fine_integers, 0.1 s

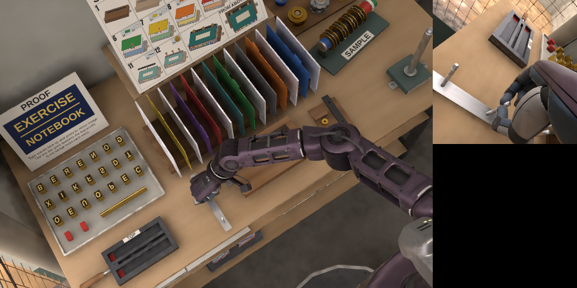R 545 113 32, 0 0 -100, 21 98 0, 0, tips 15 30 90, 16 43 91, 5 37 58, -8 33 52, -17 33 47. Base. Camera 140 264 1413, 34 -18 -92, -64 -76 -9
54548,11291,3215,-3395,-31214,66,0,1469,2967,9004,1606,4297,9106,509,3658,5775,-796,3344,5194,-1725,3264,4702,0,0,0

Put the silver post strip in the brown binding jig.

54538,11266,5309,-3394,-31215,70,0,1497,3551,8785,1715,3866,8873,502,3655,5598,-802,3352,5105,-1726,3262,4557,9,20,1
